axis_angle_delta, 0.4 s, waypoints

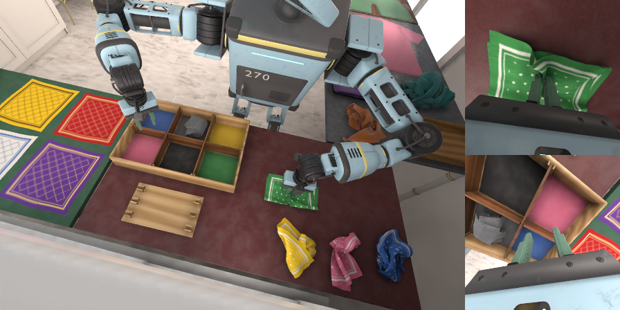R 358 -411 154, 1 0 -100, 70 -72 1, 40. L 422 186 13, 0 0 -100, -1 100 0, 9. Base. Camera 785 -43 793, -51 -4 -86, -22 97 9

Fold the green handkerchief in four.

right position: 0.1 0.0 0.0
left position: 0.0 0.0 0.8; rotation: 0.51 0.82 0.26 0.2; gripper: 0.5
base: 0.0 0.0 0.0
